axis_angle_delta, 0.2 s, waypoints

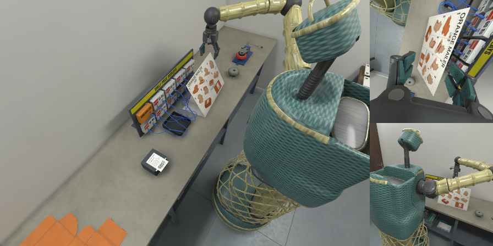R 608 -304 1209, -1 -1 -100, 99 10 -1, 80. Base. Camera 133 654 1912, 35 -48 -81, -84 -55 -4

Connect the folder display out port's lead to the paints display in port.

done
